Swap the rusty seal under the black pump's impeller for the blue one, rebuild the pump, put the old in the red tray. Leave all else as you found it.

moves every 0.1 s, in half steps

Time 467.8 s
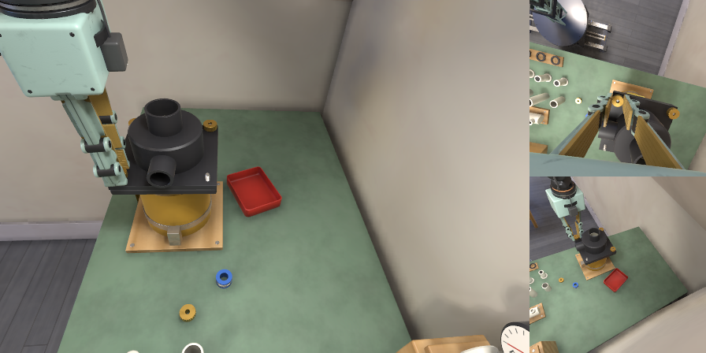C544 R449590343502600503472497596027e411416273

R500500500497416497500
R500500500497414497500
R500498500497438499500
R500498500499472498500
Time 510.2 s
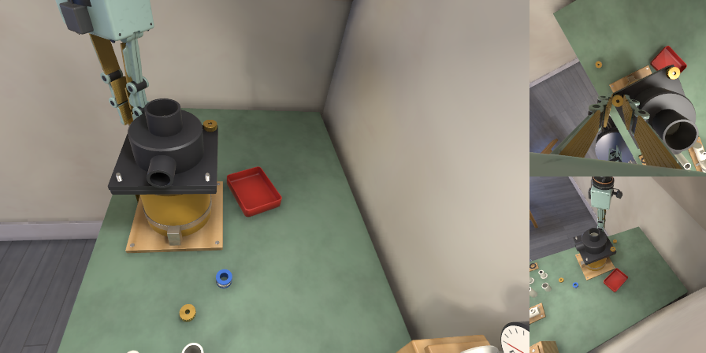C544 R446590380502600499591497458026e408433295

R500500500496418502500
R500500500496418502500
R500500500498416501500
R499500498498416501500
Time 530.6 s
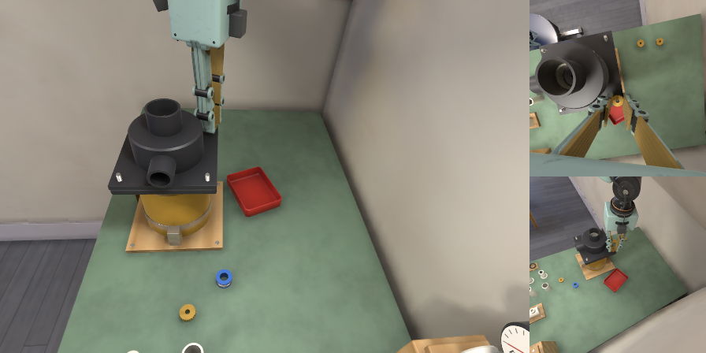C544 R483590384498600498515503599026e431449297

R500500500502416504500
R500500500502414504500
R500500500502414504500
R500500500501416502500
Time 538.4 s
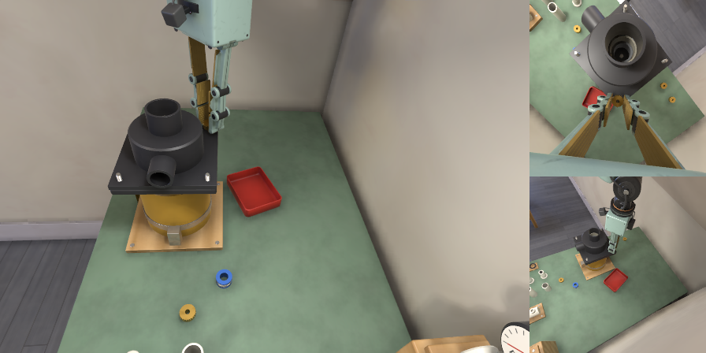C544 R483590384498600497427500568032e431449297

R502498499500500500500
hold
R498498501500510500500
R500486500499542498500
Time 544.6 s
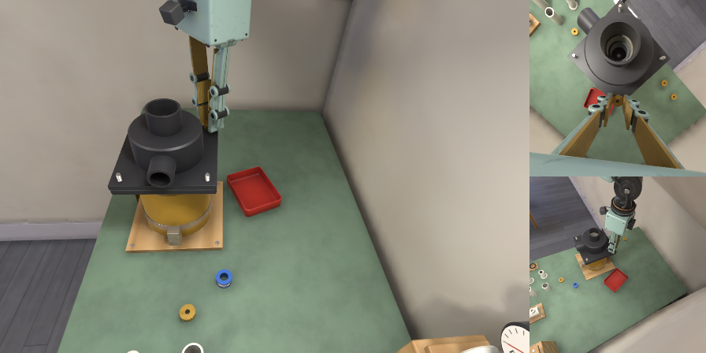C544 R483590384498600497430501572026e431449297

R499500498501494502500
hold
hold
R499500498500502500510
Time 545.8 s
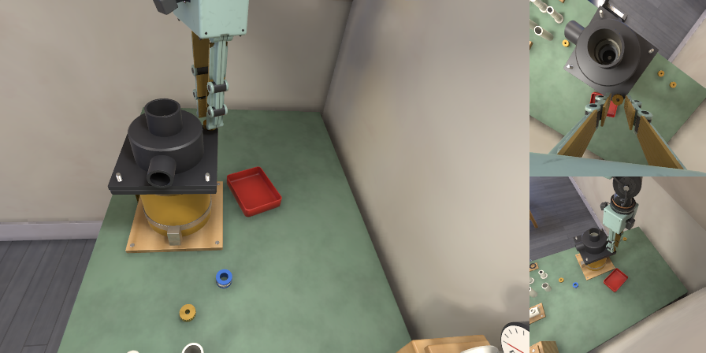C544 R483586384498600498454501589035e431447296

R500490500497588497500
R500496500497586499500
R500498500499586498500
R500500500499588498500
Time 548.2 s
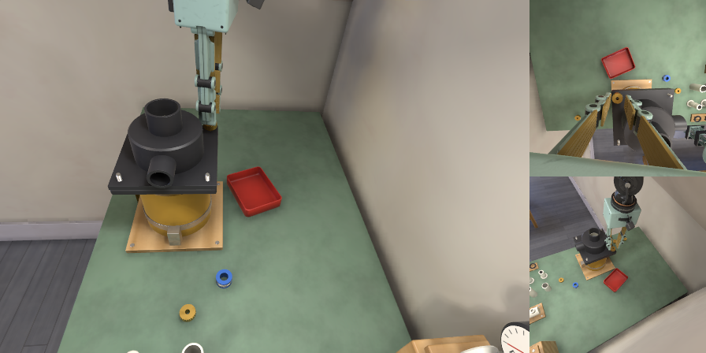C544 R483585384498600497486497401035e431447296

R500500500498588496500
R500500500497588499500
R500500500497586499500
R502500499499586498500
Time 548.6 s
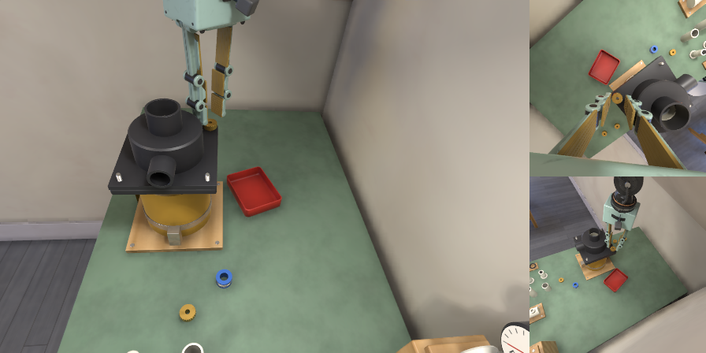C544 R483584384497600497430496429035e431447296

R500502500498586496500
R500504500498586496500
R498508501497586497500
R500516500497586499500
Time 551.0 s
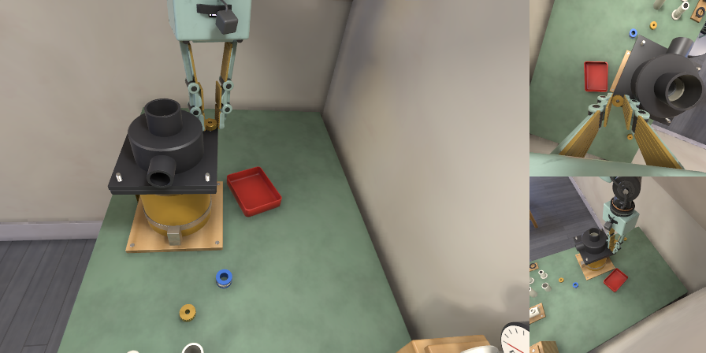C544 R483590384498600498410497457026e431448297

R500496500502414504500
R500496500502414504500
R500496500500414504500
R500496500501414502500
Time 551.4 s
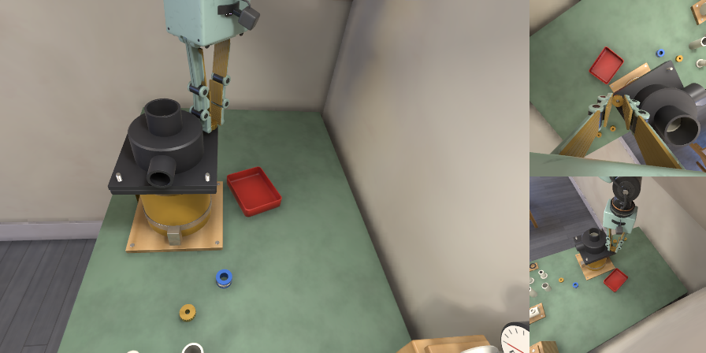C544 R483590384498600497451497413026e431449297

R500496500501414502500
R500496500502416504500
R500496500502416504500
R500496500501414502500
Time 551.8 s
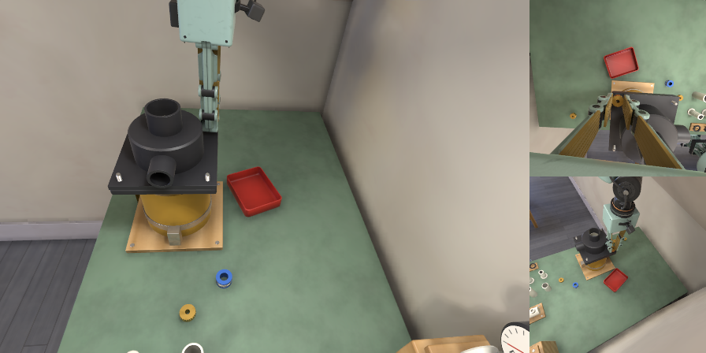C544 R483590384497600498511498401026e431449297

R500496500501414502500
R500496500501416502500
R499496498502414504500
R499496498503414501500
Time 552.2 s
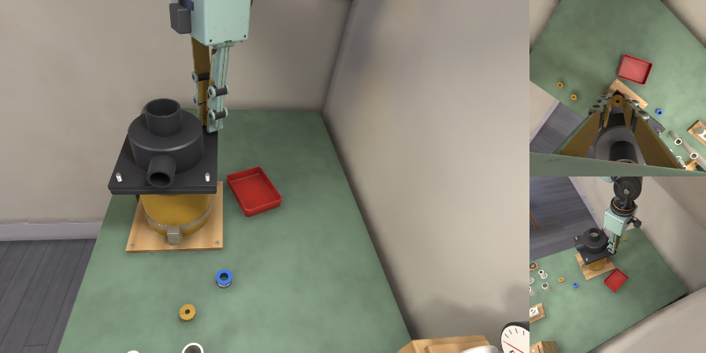C544 R483590384498600497566499425026e431449297

R499496498503414503500
R500496500502414504500
R500498500502416504500
R500498500501416502500
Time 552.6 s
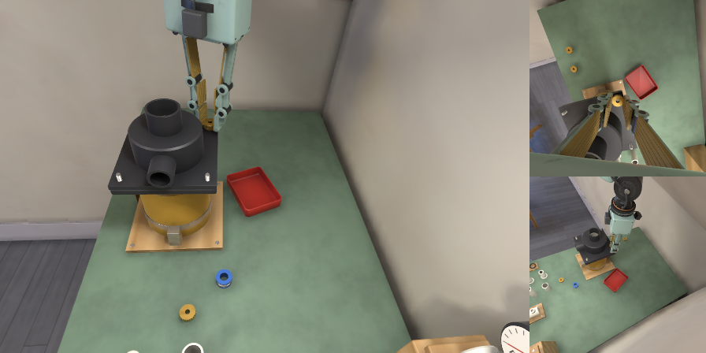C544 R483590384498600497595501470026e431449297

R499498498503416503500
R500498500502414504500
R500498500502414504500
R500498500502414504500
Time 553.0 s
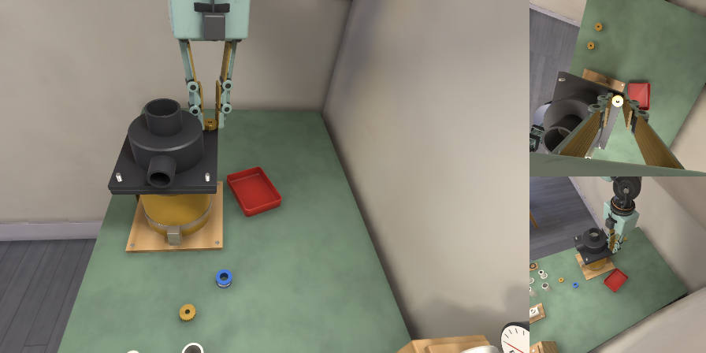C544 R483590384499600497593502537026e431448297

R502498499502414504500
R502496499502414504500
R500496500500416504500
R500496500500414504500
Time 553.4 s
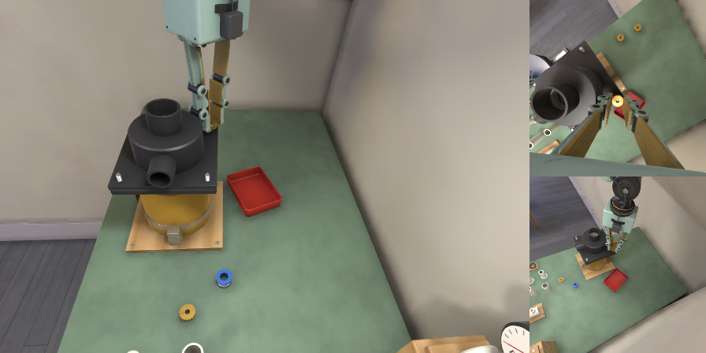C544 R483589384498600497554503584026e431448297

R500494500502414504500
R502494499502414504500
R500492500501416502500
R500492500501416502500
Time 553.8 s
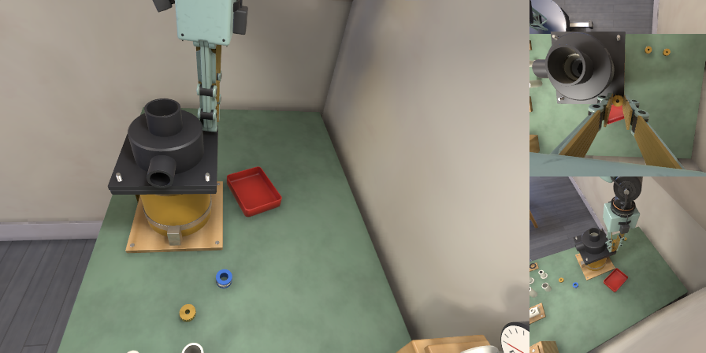C544 R483589384498600497495503600026e431449297

R500492500503414501500
R500490500502420504500
R500490500501448502500
hold
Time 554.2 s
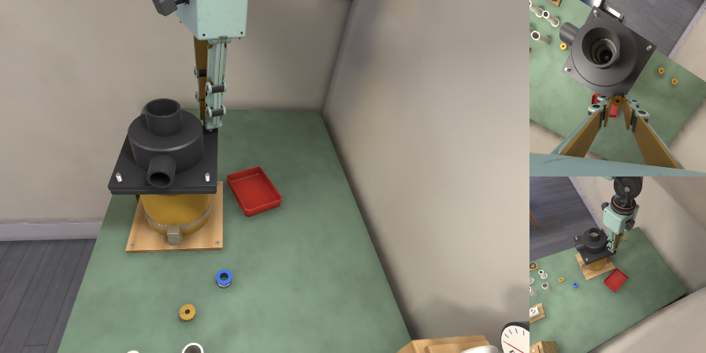C544 R483588384498600497451502587026e431448297

R499502498500498500500
hold
R500498500
R500486500
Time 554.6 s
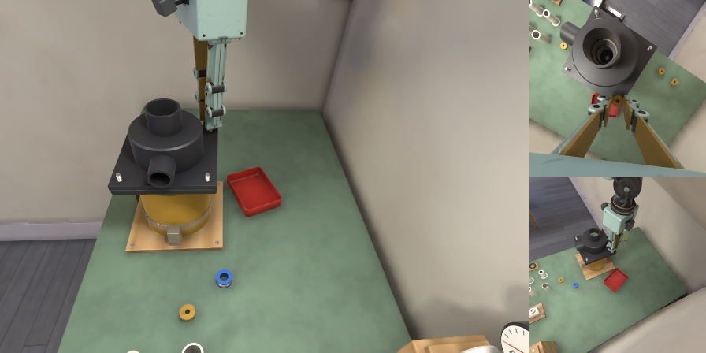C544 R483588384498600497451501587026e431448297

R500470500500502500500
R502452504500510500500
R505448511500520500500
R510466526500526500500
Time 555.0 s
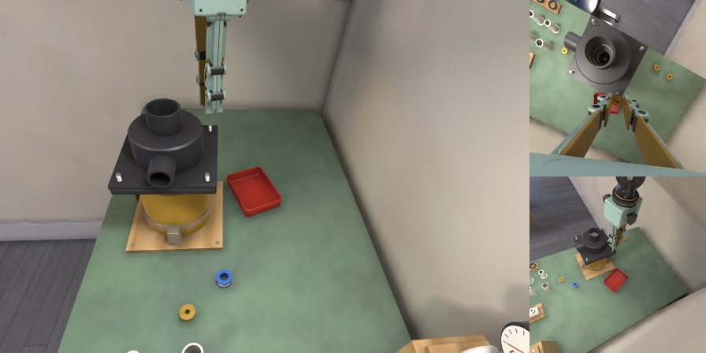C544 R483578385498600498460501592026e430445295

R514492542499528498500
R520532559499536498500
R525564570501546497500
R527588575503554497500
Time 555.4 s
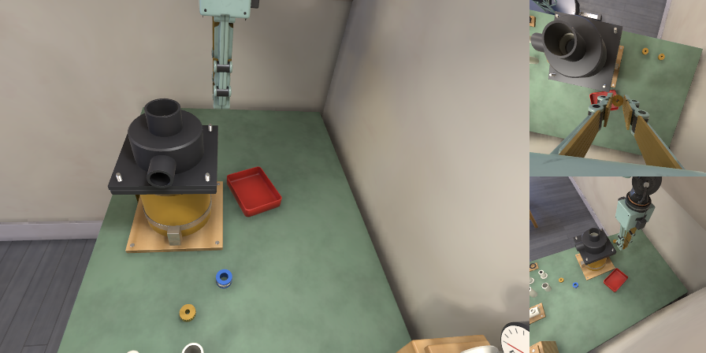C544 R488585397498600497487503599026e433457303

R527596575505558496500
R526602576506560495500
R525606570506556495500
R522614563505540496500
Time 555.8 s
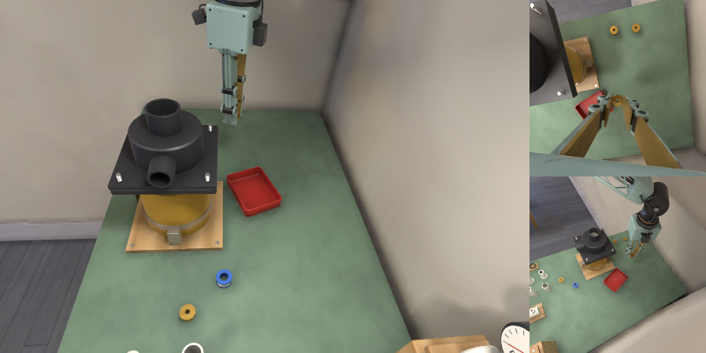C544 R493606412499600498527503596026e438482315

R519618553505522498500
R515620537505508498500
R512614526
R507598515
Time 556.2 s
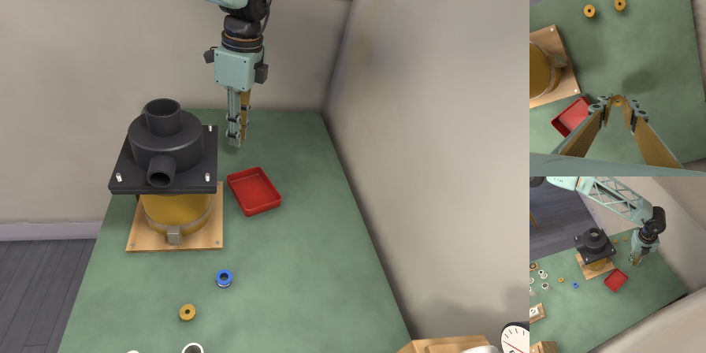C544 R496629419499600499533502594026e441506321

R503576507
R501554502
R500538500
R500520500
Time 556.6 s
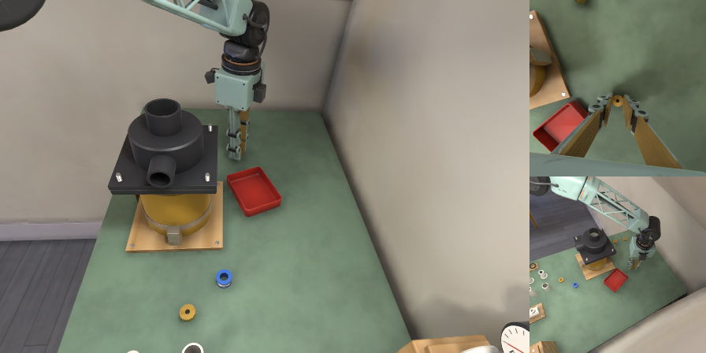C544 R496639419500600500533500594026e442513323

R500506500
hold
hold
R500502500500500500518
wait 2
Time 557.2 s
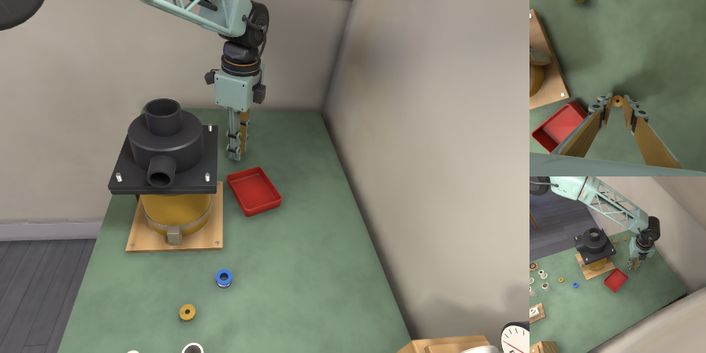C544 R496639419500600500533500594026e442513323

hold
hold
hold
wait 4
R500502500
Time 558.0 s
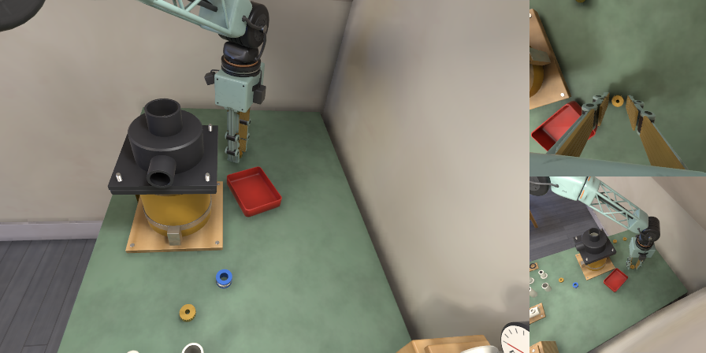C544 R496639419500600500533500594044e442513323

hold
hold
hold
R500472500
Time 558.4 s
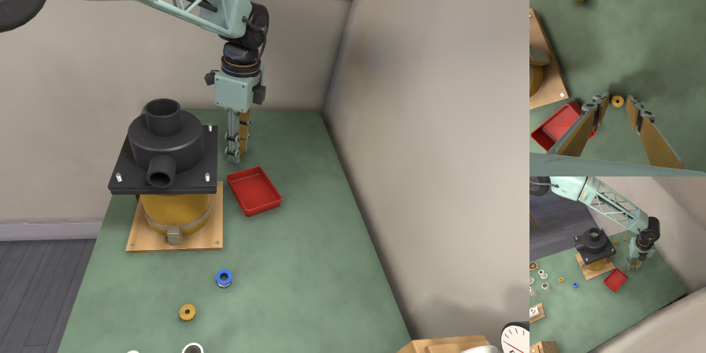C544 R496640419500600500533500594044e442514323

R500440500500500500534
R498402496
R497388493500502500500
R492374486498512501500
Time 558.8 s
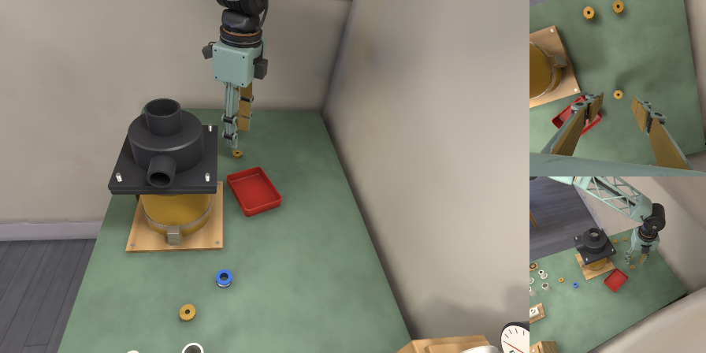C544 R496620418501600501534499594078e440501320

R488368479498526501500
R484374470498542501500
R479376459498556501500
R472384447497560503500
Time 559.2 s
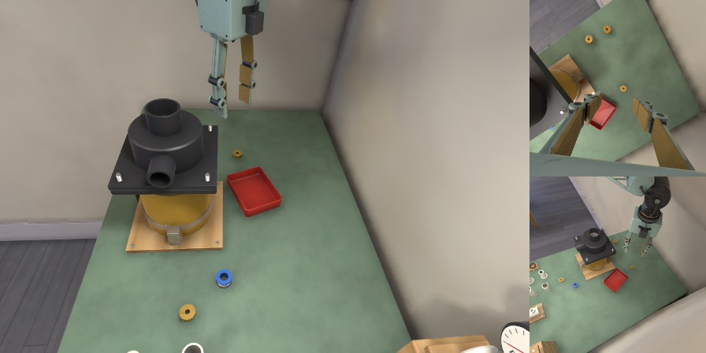C544 R492594412501600502562498578078e436477313

R468394438497560503500
R462406425496558502500
R457416419496558502500
R453424411495558504500
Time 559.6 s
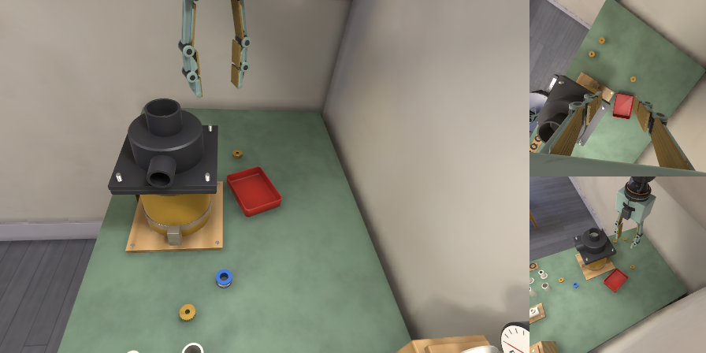C544 R485577399501600502586498551078e429451300

R452422408495560504500
R449426402495556504500
R445430398495546502500
R449448402495528502500
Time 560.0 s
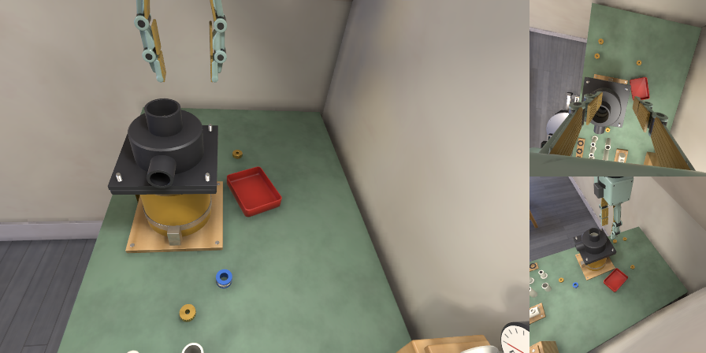C544 R473560377501600502599498512078e420428284

R453468409
R464504431
R478538455
R488564479
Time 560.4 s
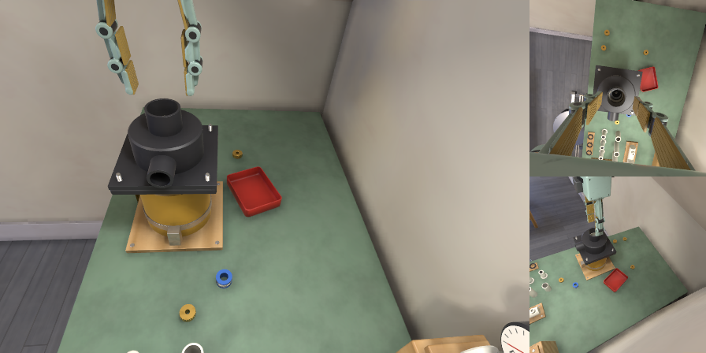C544 R466562364501600501600499510078e415418274

R496574491
R499566498
R500556500
R500534500
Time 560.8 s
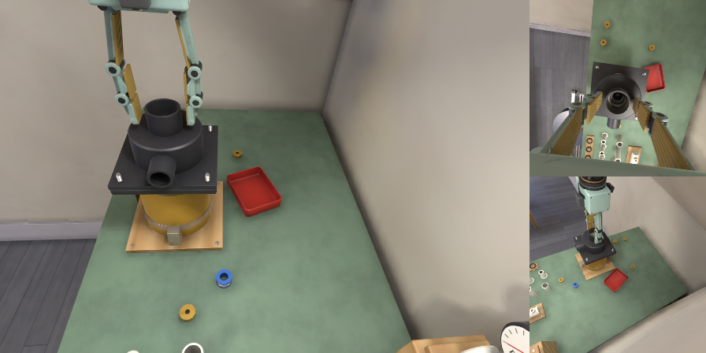C544 R466575364500600500600500510078e418423279

R500514500
R500502500
hold
R500500500500500500460
R500500500500500500460
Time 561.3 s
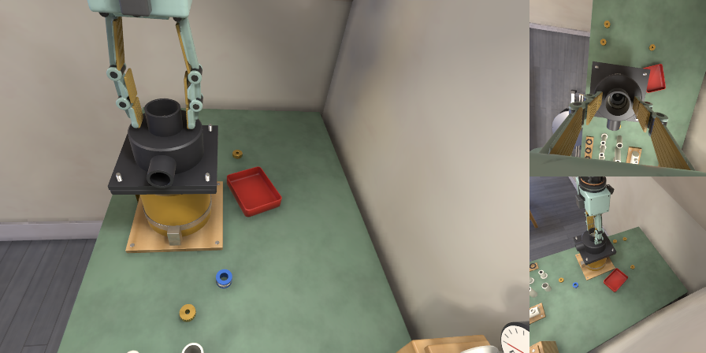C544 R466576364500600500600500510078e418424279

R500500500500500500460
R500500500500500500460
R500500500500500500460
R500500500500500500490
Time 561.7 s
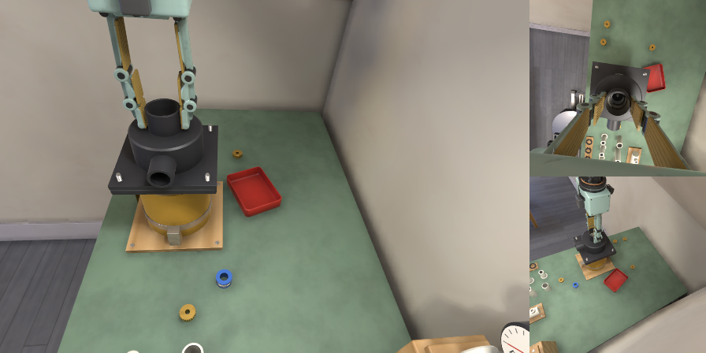C544 R466576364500600500600500510058e418424280

R500500500500500500490
R500500500500500500490
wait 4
R500486500
R500470500
R500456500
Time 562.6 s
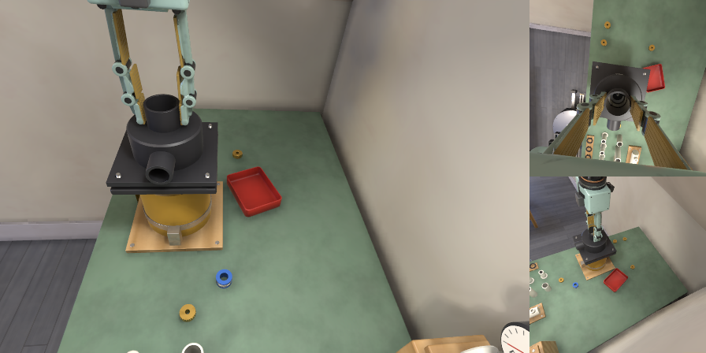C544 R466573364500600500600500510058e418423279

R500448500
R500432500
R502414499
R509408496
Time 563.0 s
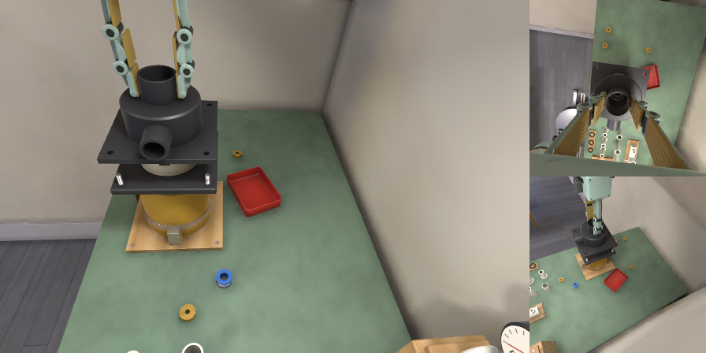C544 R466558364500600500600500510058e415419274

R521414493
R548436480
R575460471
R594486464
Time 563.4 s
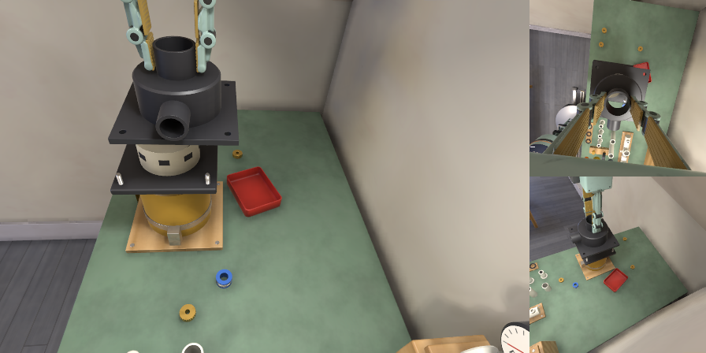C544 R478547359499600500599501510058e417416269

R601502461
R601516461
R600526459
R596532461
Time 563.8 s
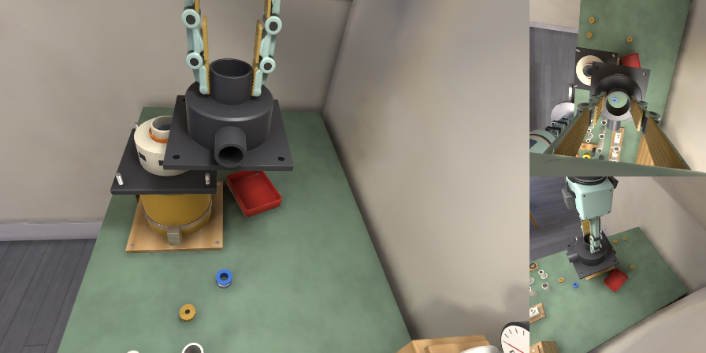C544 R498551351499600500599501510058e429420266

R595538464
R590548466
R586556468
R580566468
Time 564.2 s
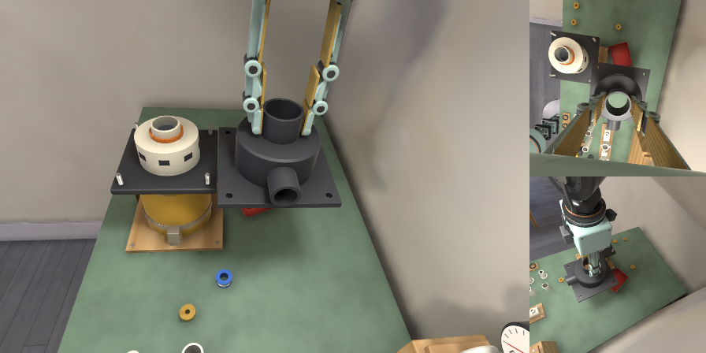C544 R514560344499600500599501510058e441427266

R573574472
R564582476
R556588477
R546594481
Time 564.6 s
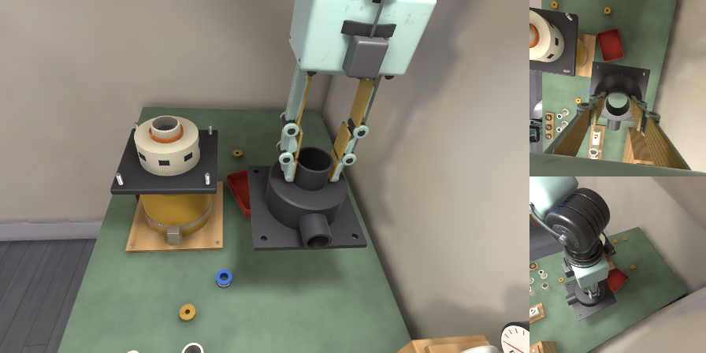C544 R530580338499600500599501510058e453437267

R537600485
R528602489
R523604492
R515604495
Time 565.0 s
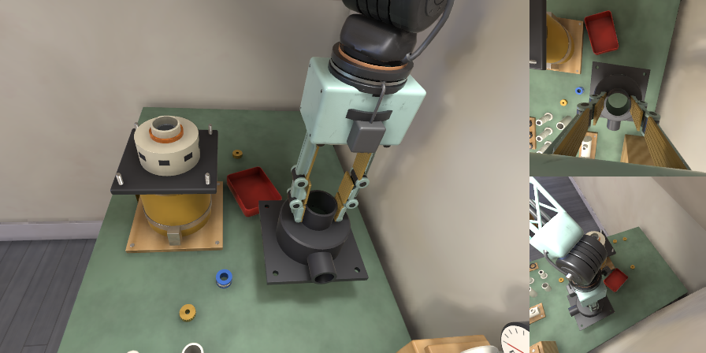C544 R536601336499600500600501510058e462448271

R509604496
R502590499
R498572501
R496550502
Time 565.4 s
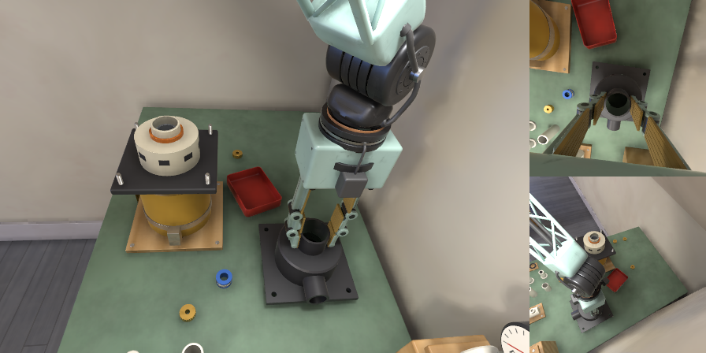C544 R537619335500600500600500510058e468459275

R498534501
R498516501
hold
hold
R500504500500500500520
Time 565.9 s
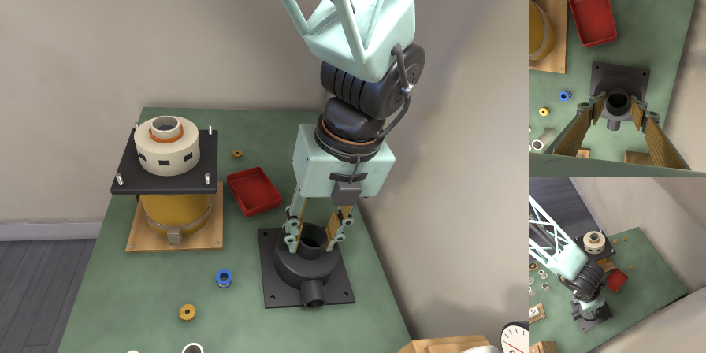C544 R537622335500600500600500510058e469461276

hold
hold
hold
hold
hold
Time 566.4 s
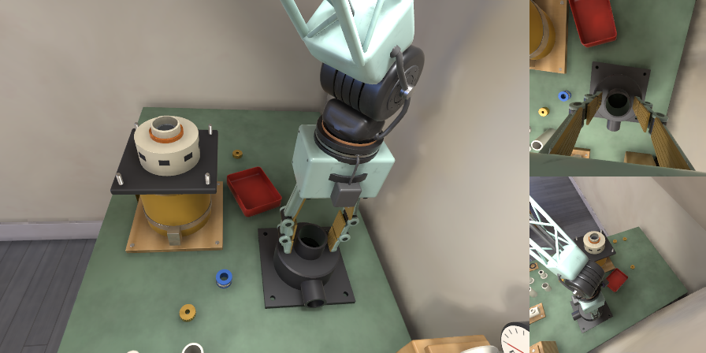C544 R537623335500600500600500510078e469461276

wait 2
R500476500
R500450500500502500500
R498426501500508500500
R492424501500518500540
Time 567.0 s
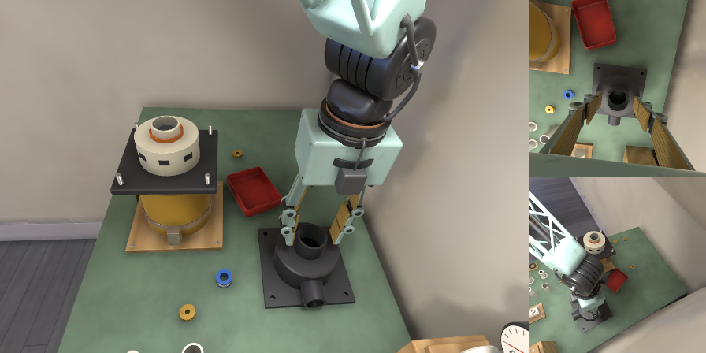C544 R537614335501600500600499508078e467456274

R476412511501534502540
R455402516499550503540
R435404527498558501540
R418414533498562501540
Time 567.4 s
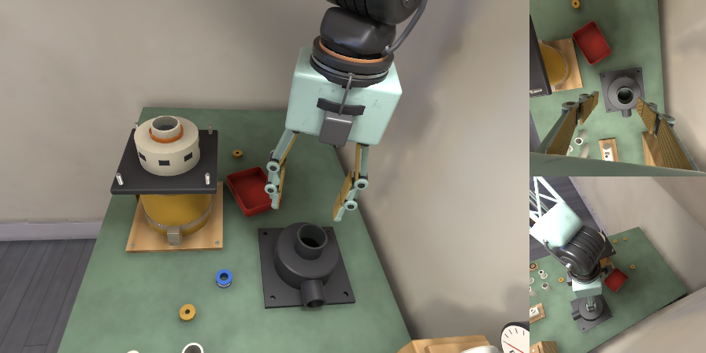C544 R529595339501600501597500476103e457444271

R405424536498562501528
R399430539499562503500
R395440541499560503500
R394444541500558504500
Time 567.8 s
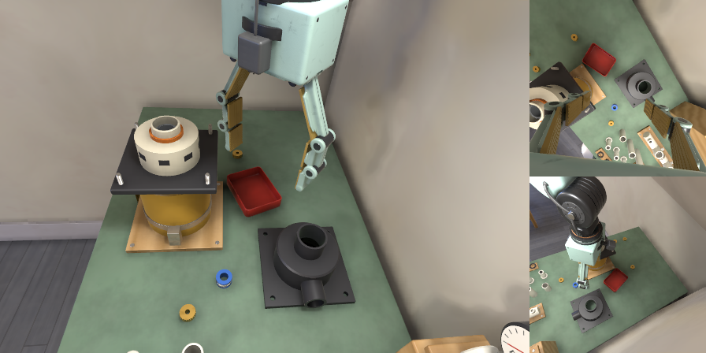C544 R509581346502600501577499436131e441431272

R392448542500552504500
R390452543500540504500
R388460544499520503500
R386466545
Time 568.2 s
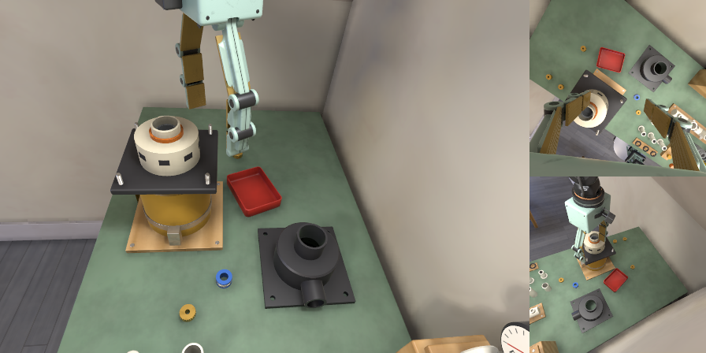C544 R486570356502600501555500417131e427423273

R395482541
R411496536500500504500
R438520524
R465532514
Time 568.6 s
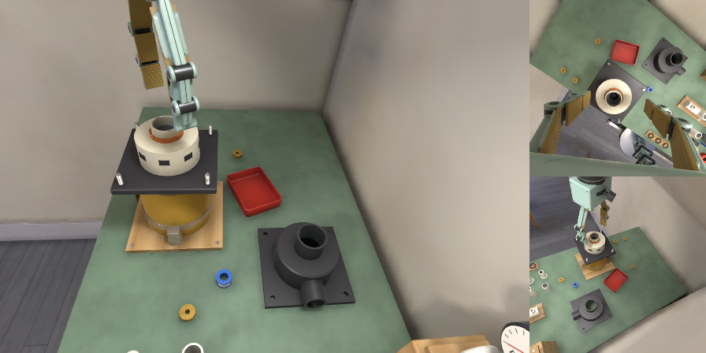C544 R468569363502600500555499416131e417421276

R487528506
R496512502
hold
hold
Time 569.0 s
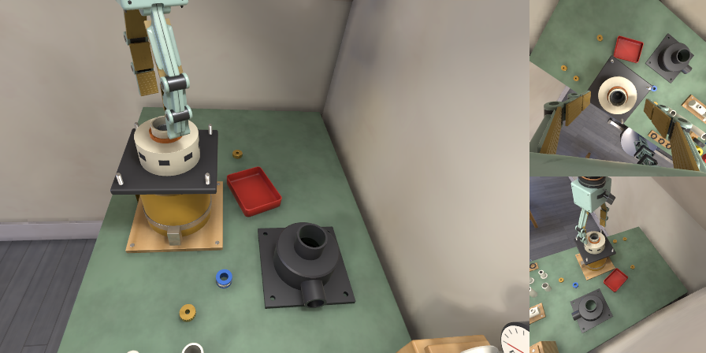C544 R466572363501600500555500417131e417422278

hold
hold
R501524502
R501548502
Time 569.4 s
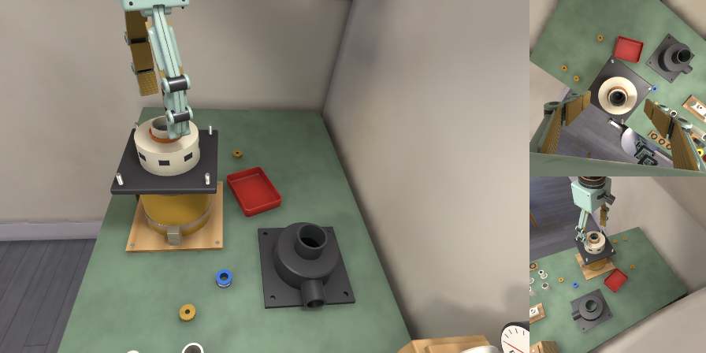C544 R466574364500600500555500417131e417423278

R500568500
R500566500
R499554498
R500542500
